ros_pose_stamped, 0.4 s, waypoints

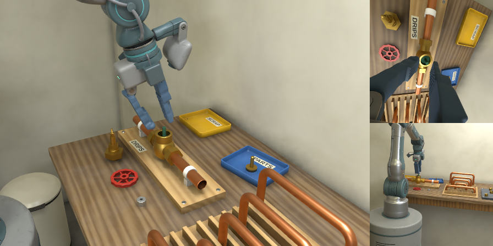R 466 -46 121, 29 -3 -96, 95 -10 29, 28. Camera 164 -662 458, 44 77 -46, 87 -49 0
pose: {position: {x: 0.4665, y: -0.0464, z: 0.1214}, orientation: {x: 0.733, y: 0.664, z: 0.100, w: 0.108}}
gripper: {position: 0.0284}

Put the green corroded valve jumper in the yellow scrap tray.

pose: {position: {x: 0.4706, y: -0.0471, z: 0.0943}, orientation: {x: 0.731, y: 0.667, z: 0.096, w: 0.109}}
gripper: {position: 0.0144}
